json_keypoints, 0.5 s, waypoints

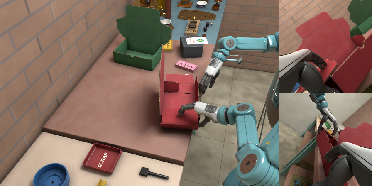R 388 -134 38, 16 23 -96, 35 90 27, 72, tips 15 3 124, 21 90 126, 4 89 125. L 417 107 64, 50 -14 -86, -86 8 -51, 72, tips 15 -4 125, 21 -91 125, 4 -91 125. Base. Camera 327 898 849, 28 -72 -64, -95 -32 -5
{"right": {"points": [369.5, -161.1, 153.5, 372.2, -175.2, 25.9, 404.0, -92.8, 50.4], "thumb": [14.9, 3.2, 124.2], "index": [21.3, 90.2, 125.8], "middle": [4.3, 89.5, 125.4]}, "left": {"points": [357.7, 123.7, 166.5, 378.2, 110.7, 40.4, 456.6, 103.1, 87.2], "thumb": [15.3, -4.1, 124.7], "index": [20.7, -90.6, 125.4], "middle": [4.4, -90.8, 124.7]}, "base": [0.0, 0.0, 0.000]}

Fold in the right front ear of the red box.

{"right": {"points": [354.3, -125.1, 153.1, 357.2, -139.3, 25.4, 389.3, -56.5, 50.2], "thumb": [15.0, 3.3, 124.2], "index": [21.3, 90.4, 125.8], "middle": [3.7, 90.7, 125.3]}, "left": {"points": [359.3, 124.0, 155.9, 378.0, 111.4, 31.3, 449.3, 104.1, 69.0], "thumb": [14.6, -0.1, 124.6], "index": [21.0, -88.8, 125.9], "middle": [4.4, -73.7, 124.6]}, "base": [0.0, -0.1, 0.000]}
